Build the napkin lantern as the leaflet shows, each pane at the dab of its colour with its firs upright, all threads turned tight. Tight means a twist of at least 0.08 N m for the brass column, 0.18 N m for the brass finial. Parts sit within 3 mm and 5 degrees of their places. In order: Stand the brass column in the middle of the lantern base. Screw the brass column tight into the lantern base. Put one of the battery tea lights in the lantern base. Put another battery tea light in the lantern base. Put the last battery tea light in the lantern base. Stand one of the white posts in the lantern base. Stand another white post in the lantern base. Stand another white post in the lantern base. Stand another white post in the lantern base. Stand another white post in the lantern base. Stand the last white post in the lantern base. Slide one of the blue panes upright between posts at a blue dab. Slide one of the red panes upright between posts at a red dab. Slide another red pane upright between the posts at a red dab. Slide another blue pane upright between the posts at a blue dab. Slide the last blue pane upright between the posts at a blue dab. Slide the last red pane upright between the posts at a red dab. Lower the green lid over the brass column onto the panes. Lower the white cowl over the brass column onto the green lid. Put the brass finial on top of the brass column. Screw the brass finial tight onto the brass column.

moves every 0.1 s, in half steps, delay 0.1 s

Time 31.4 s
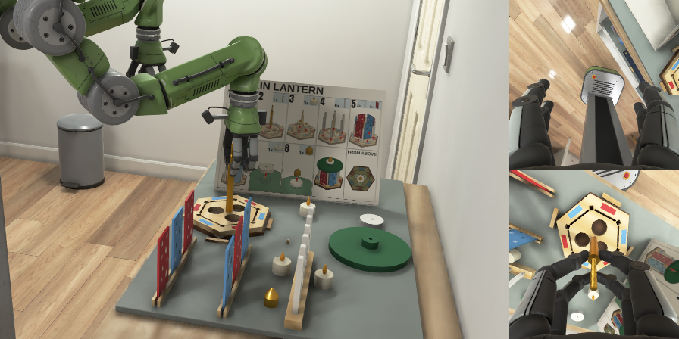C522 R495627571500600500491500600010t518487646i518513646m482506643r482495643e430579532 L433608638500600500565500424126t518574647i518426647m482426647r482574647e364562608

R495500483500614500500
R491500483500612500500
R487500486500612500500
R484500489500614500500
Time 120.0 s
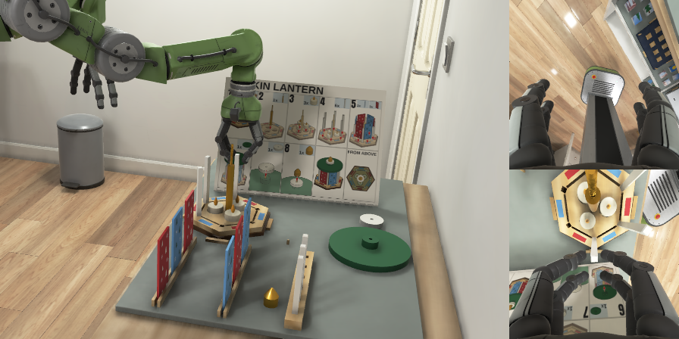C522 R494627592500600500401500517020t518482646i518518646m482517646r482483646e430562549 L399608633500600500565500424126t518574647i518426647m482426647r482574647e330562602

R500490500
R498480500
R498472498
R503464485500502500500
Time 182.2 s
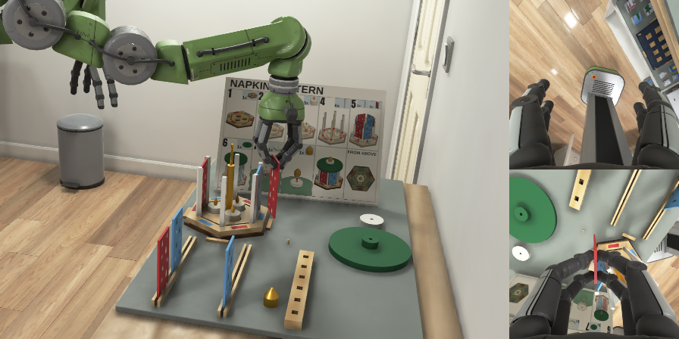C522 R515614557499600499404499472000t518495646i518509646m482509646r482495646e442557536 L399608632500600500565500424126t518574647i518426647m482426647r482574647e330564603

R507506596502466498500
R497508588502464498500
R485510578502462500500
R473508568502464500500
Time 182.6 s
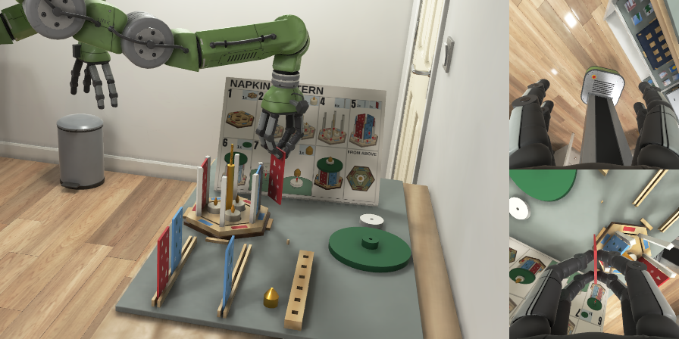C522 R516616575500600499414499450000t518495646i518509646m482509646r482495646e445553544 L399608633500600500565500424126t518574647i518426647m482426647r482574647e330564603

R464510551502466498500
R456512536502468500500
R455508522502472500500
R459506511500478500500
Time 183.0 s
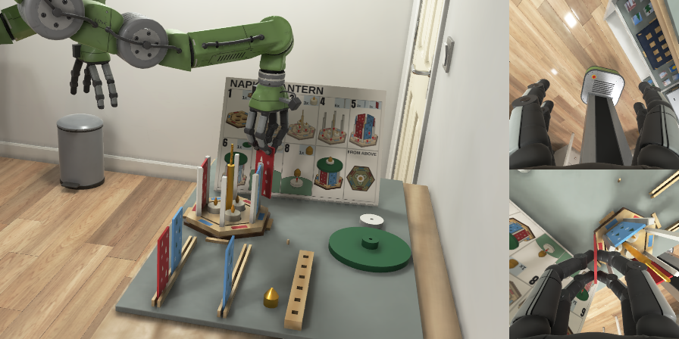C522 R507618586500600500430500428000t518495646i518509646m482509646r482495646e439556549 L399608633500600500565500424126t518574647i518426647m482426647r482574647e330564603

R470506501500486500500
R481504495
R491504494
R497506496
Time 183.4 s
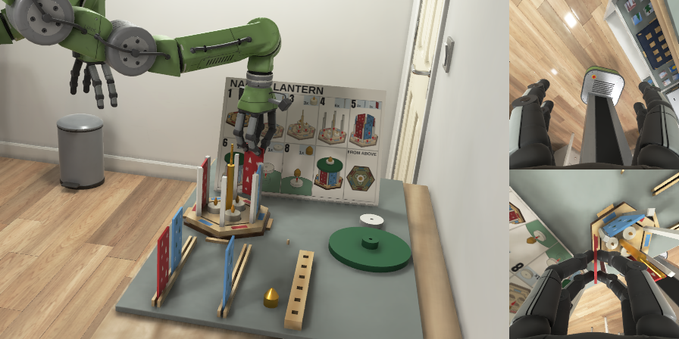C522 R503620586500600500435500424000t518495646i518509646m482509646r482495646e436559548 L399608633500600500565500424126t518574647i518426647m482426647r482574647e330564603

R500506498
R500504498
R498502498
R496502499
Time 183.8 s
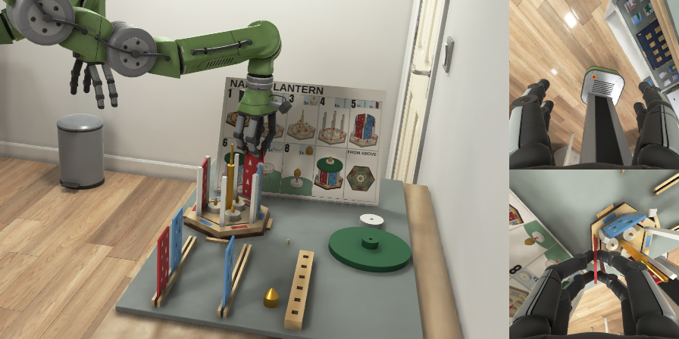C522 R503621586500600500435500424000t518495646i518509646m482509646r482495646e436559548 L399608633500600500565500424126t518574647i518426647m482426647r482574647e330564603

R498502500
hold
hold
R498498498
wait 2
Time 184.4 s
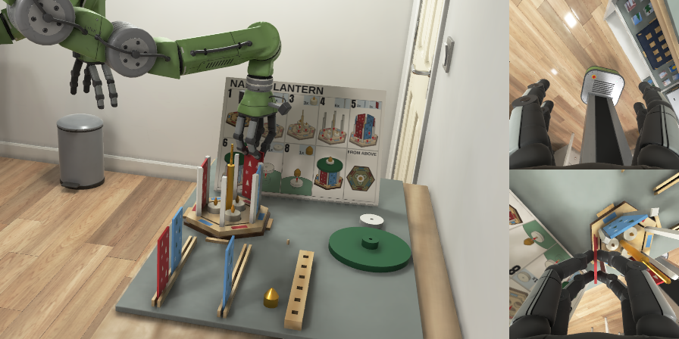C522 R503622586500600500435500424000t518495646i518509646m482509646r482495646e436559548 L399608633500600500565500424126t518574647i518426647m482426647r482574647e330564603

hold
hold
R498500498
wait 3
R497498496
R493498493500498500500
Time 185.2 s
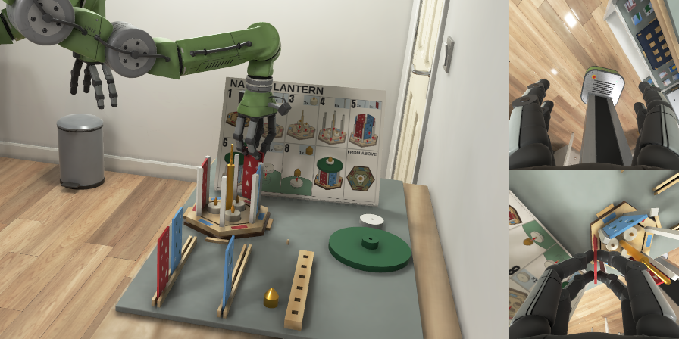C522 R503622585500600500435500424000t518495646i518509646m482509646r482495646e436559548 L399608633500600500565500424126t518574647i518426647m482426647r482574647e330564603

R490500490
R490500490500498498500
R490500492
R490500492500498500500
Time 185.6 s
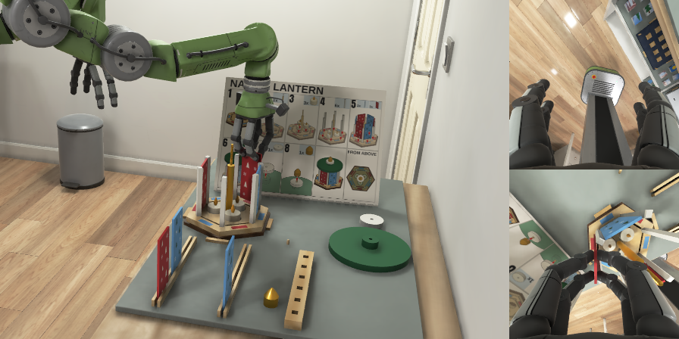C522 R501622583501600500436500423000t518495646i518509646m482509646r482495646e433561546 L399608633500600500565500424126t518574647i518426647m482426647r482574647e330564603

R490500492
R492502491500498500500
R495506495
R498510498
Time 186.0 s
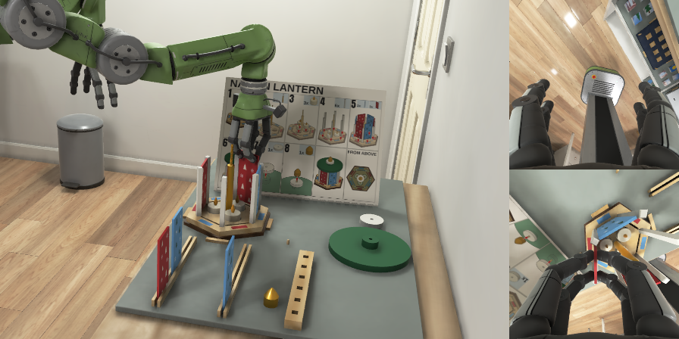C522 R500623582500600500437500422000t518495646i518509646m482509646r482495646e432562545 L399608633500600500565500424126t518574647i518426647m482426647r482574647e330564603

R498510500
R500508502
R501508504
R500508502
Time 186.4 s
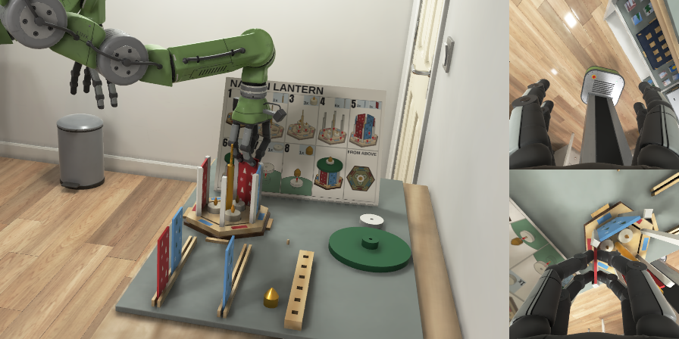C522 R500625583500600500437500422000t518495646i518509646m482509646r482495646e433562545 L399608633500600500565500424126t518574647i518426647m482426647r482574647e330564603

R500506500
hold
hold
Rt500501499i500494497m500494497r500505498
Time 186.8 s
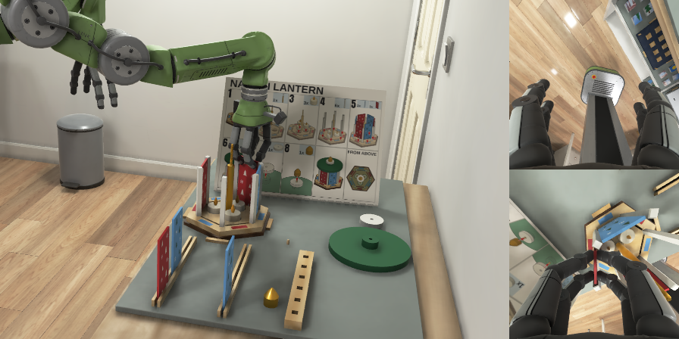C522 R501627583500600500437500422000t518495646i518509646m482509646r482495646e433562546 L399608633500600500565500424126t518574647i518426647m482426647r482574647e330564603

Rt500495499i500503500m500503500r500497500
Rm500503500r500497500
Rt500495499i500503500m500504500r500496500
Rt500493500i500504499m500504499
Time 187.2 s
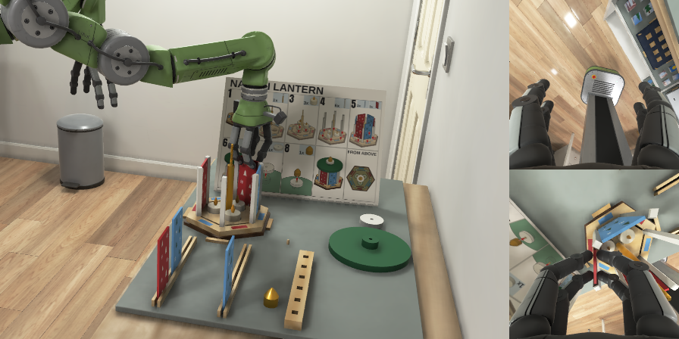C522 R501626583500600500437500422006t518490645i518512646m482512646r482491647e433562546 L399608633500600500565500424126t518574647i518426647m482426647r482574647e330564603

Rt500492501m500504499r500496499
Rt500494501i500505500m500505500r500496499
Rt500496501i500505501m500505501
Rr500495501
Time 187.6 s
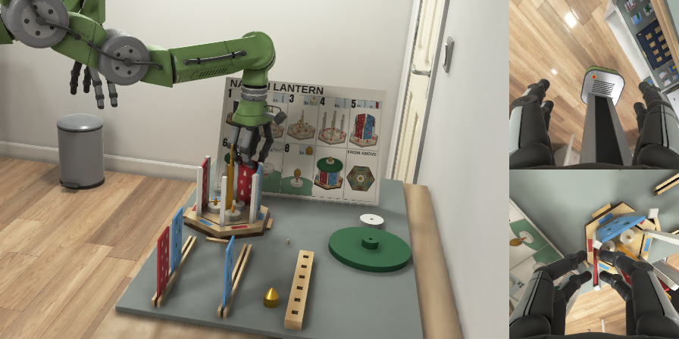C522 R501626583500600500437500422019t518482646i518517645m482517645r482487646e433562546 L399608633500600500565500424126t518574647i518426647m482426647r482574647e330564603

Ri500503501r500494501
Rm500501501
Rr500496500
Rr500498500
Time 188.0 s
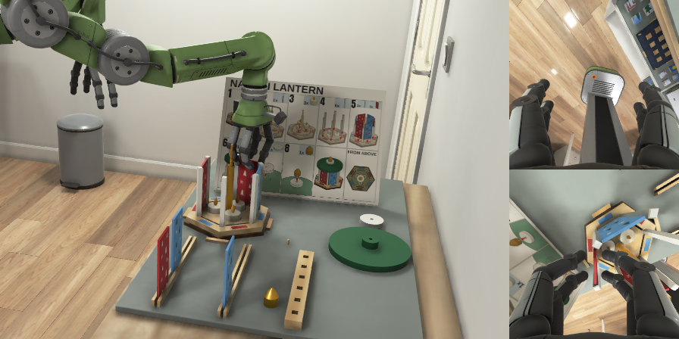C522 R501626583500600500437500422022t518481646i518519646m482519647r482481647e433562546 L399608633500600500565500424126t518574647i518426647m482426647r482574647e330564603

R498486498
R498470498500502500500
R494446489500510500500
R488428478500516502500
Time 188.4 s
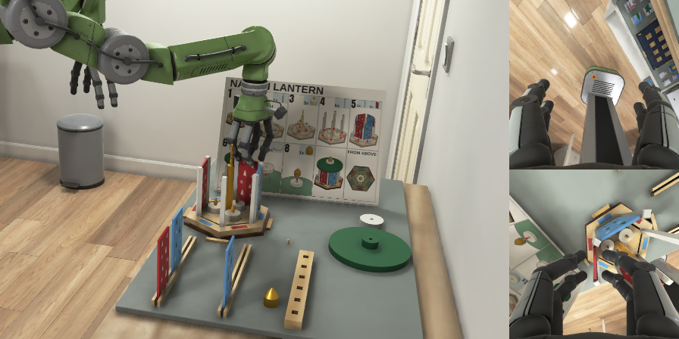C522 R500622582500600500436500423022t518481646i518520646m482519647r482481647e433562545 L399608633500600500565500424126t518574647i518426647m482426647r482574647e330564603

R477422463500524502500
R464428447500532500500
R453446427500540500500
R443464411498544502500
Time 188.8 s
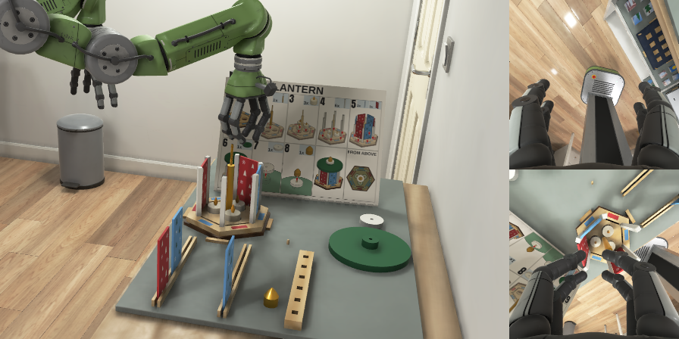C522 R494606571501600501419501441022t518481646i518520646m482519647r482481647e425562538 L399608633500600500565500424126t518574647i518426647m482426647r482574647e330564603

R437486395498546502500
R437502385498546502500
R438518381498548502500e423512447 Le502502500
R440528381498548502500e425514454
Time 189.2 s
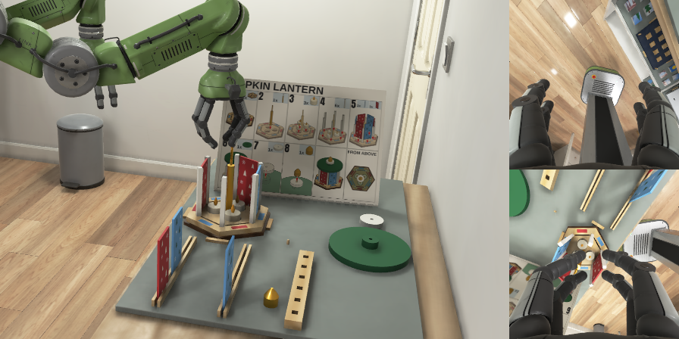C522 R481605548501600501404501472022t518481646i518520646m482519647r482481647e409566527 L399608632500600500565500424126t518574647i518426647m482426647r482574647e330565603

R444538382498544502500e428522462
R447546385498542502500
R454552392498538502500
R462554401498534502500
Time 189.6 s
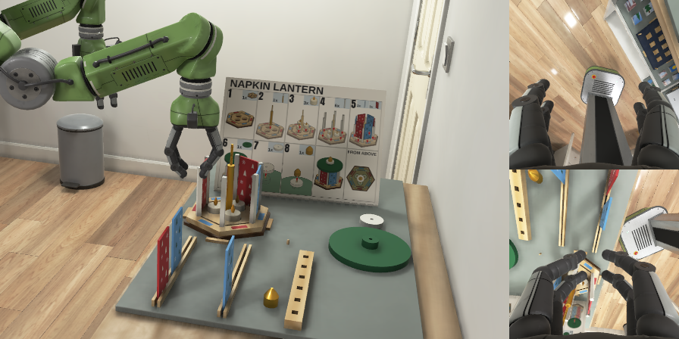C522 R470614524500600501400500503022t518481646i518520646m482519647r482481647e395571520 L399608632500600500565500424126t518574647i518426647m482426647r482574647e331565603

R473554419498526500500
R484550442498520500500
R492540469498512500500
R500524490
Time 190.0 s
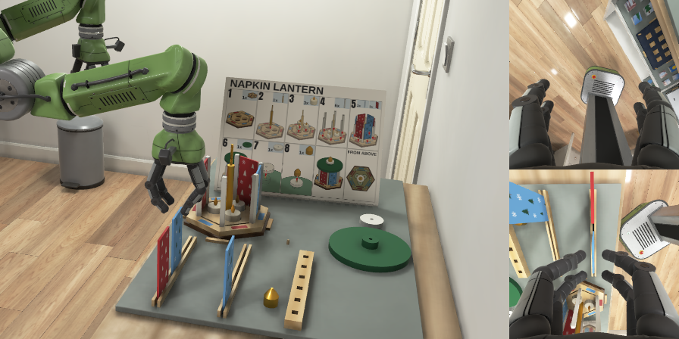C522 R466624511500600501402500518022t518481646i518520646m482519647r482481647e391574519 L399608632500600500565500424126t518574647i518426647m482426647r482574647e331565603

R500510500
R498502502
hold
hold
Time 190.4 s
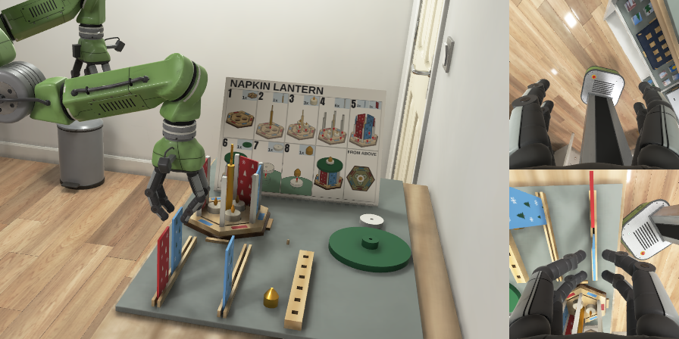C522 R466626511500600500402500518022t518481646i518520646m482519647r482481647e391576519 L399608633500600500565500424126t518574647i518426647m482426647r482574647e331565603

R498506500t500503500i500498500m500497500r500503500
R498514500t500505500i500496500m500494500r500505500
R500510500
Rt500505500i500496500m500494500r500505500
R498500500t500505500i500496500m500494500r500505500
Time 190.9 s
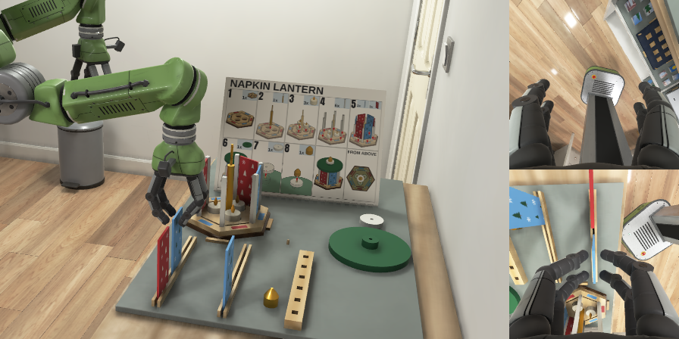C522 R467628511500600500402500518014t518486646i518516646m482514647r482485647e391576519 L399608632500600500565500424126t518574647i518426647m482426647r482574647e331565603

Rt500505500i500496500m500494500r500505500
Rt500505500i500496500m500494500r500505500
Rt500505500i500496500m500494499r500505500
Rt500501500i500496500m500499499r500505500
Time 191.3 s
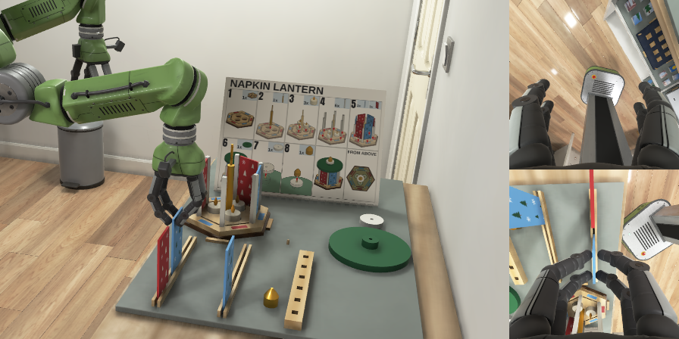C522 R467629511500600500402500518005t518491647i518512646m482509647r482490647e391576519 L399608632500600500565500424126t518574647i518426647m482426647r482574647e331565603

Rt500499500i500496500m500499499r500501500
Ri500495500
Rt500505498i500496498m500493497r500506497
Rt500511496i500489495m500485494r500515494
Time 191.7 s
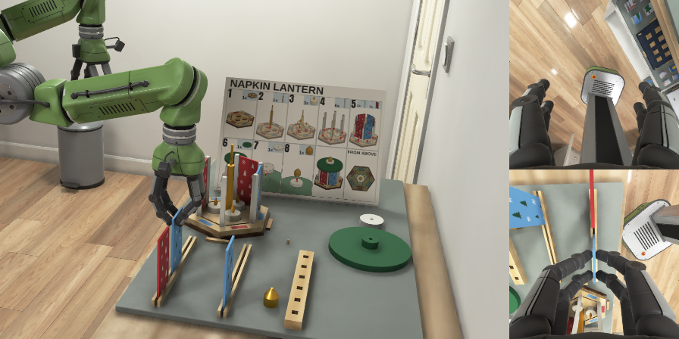C522 R467629511500600500402500518002t518490647i518508647m482509647r482491647e391576519 L399608632500600500565500424126t518574647i518426647m482426647r482574647e331565603

R498496500t500516493i500483491m500479490r500521490
R498478498i500482490m500479489r500521489
R498460502i500481490
R495450519500506500500m500479489
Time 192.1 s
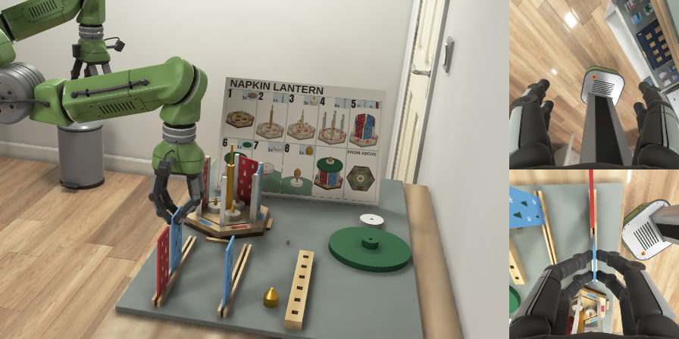C522 R466626511500600500402500518000t518494646i518508646m482508647r482493647e391575519 L399608632500600500565500424126t518574647i518426647m482426647r482574647e331565603

R493448540500510500500
R489456563500512500500
R488468581500516500500
R487478596500520502500
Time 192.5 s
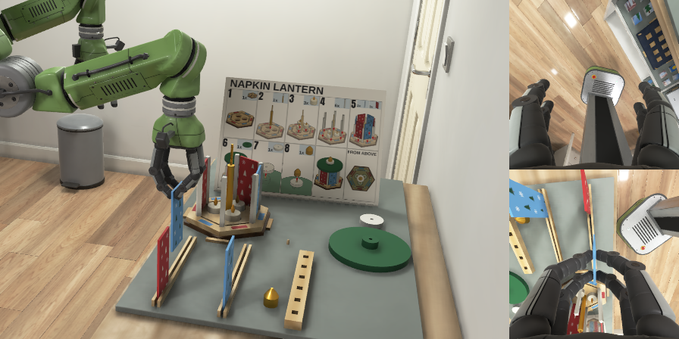C522 R465616521500600500403501526000t518494646i518508646m482508647r482493646e390573520 L399608632500600500565500424126t518574647i518426647m482426647r482574647e331565603

R486484606500524502500
R489490612502526500500
R490496616502526500500e521502517
R492500617502528500500e529498523
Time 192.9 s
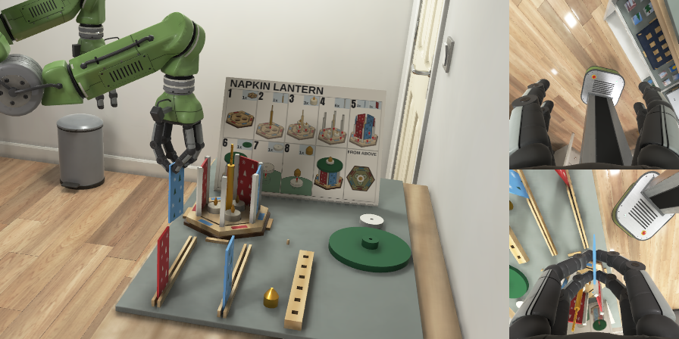C522 R463613544500600499409501543000t518494646i518508646m482508647r482493646e393573522 L399608632500600500565500424126t518574647i518426647m482426647r482574647e331565603

R496502616502530500500
R504506611502532500500
R509506606502534500500
R517508596502536500500
